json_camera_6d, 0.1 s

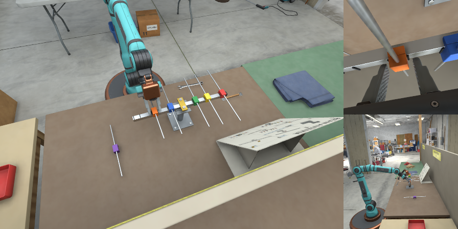R -81 -22 741, 23 95 21, 94 -27 19, 40. Camera 788, 3 -52 -85
{"arm": {"position": [-0.081, -0.022, 0.741], "rotation": [-0.240, -0.158, 0.958, 0.943, -0.272, 0.192], "gripper": 0.040}}

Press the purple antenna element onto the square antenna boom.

{"arm": {"position": [-0.081, -0.026, 0.735], "rotation": [-0.241, -0.163, 0.957, 0.943, -0.272, 0.192], "gripper": 0.040}}
